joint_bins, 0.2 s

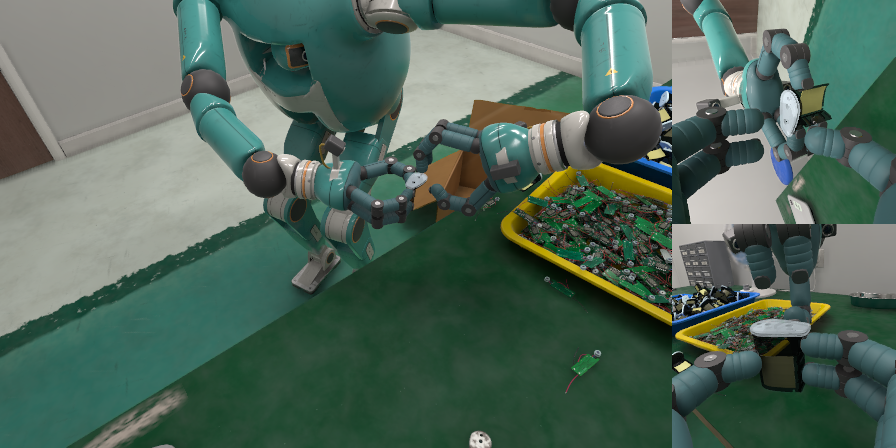R joints 99 -13 -47 39 130 -42 3, 410 438 127, -27 96 -2, 96 27 -1, 25, tips 0 -23 129, 12 19 131, -12 19 131. L joints -20 97 39 78 -17 89 72, 411 451 158, 14 -88 -46, 5 47 -88, 26, tips 0 22 129, 12 -21 131, -12 -21 130. Torso joints 330. Camera 889 628 545, -60 -42 -68, -51 86 -8

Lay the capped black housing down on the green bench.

128 128 128 128 128 128 128 21 128 128 128 128 128 128 128 128 128 140 140 80 113 174 139 104 54 128 128 128 128 128 128 128 128 128 128
